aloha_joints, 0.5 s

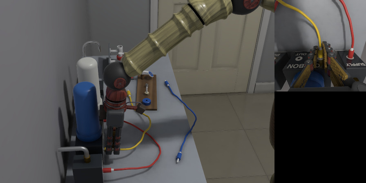R joints 13 58 15 53 -1 49 10, 813 -188 909, 8 -4 -100, 38 93 0, 13. Torso joints 317. Camera 1125 622 1717, -37 -74 -56, -89 45 -1
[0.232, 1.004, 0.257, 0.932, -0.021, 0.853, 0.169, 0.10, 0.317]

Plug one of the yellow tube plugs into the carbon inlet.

[0.232, 1.036, 0.242, 0.887, -0.034, 0.825, 0.178, 0.00, 0.317]
